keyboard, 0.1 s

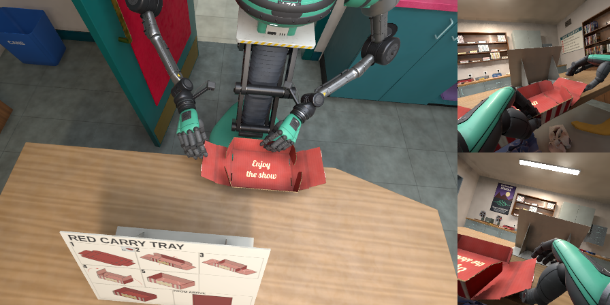R -52 695 325, 41 65 -64, -9 -67 -74, 63, tips 15 8 125, 21 85 126, 4 85 125, -12 86 122, -28 88 109. L 152 728 365, -66 70 -28, 21 52 83, 0, tips 16 -40 124, 21 -52 126, 4 -50 124, -13 -47 122, -27 -49 110. Base. Camera 765, 3 91 41, 100 -4 0

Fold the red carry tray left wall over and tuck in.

R> d11 r10 s2 x1
